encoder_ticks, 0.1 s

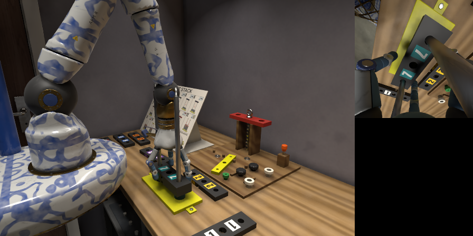R joints 9 26 -2 140 -4 15 -3, 341 -57 68, -2 -2 -100, 100 -6 -2, 104, tips 0 -47 147, 57 35 147, -56 34 152. Torso joints 578. Base. Camera 21 -615 431, 52 81 -28, 84 -54 -3
2147,2344,2030,3646,2007,2215,2014,104,0,-47,147,57,35,147,-56,34,152,578,0,0,2048

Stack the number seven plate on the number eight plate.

2146,2346,2029,3646,2007,2214,2015,108,0,-43,148,59,36,148,-63,37,151,578,0,0,2048
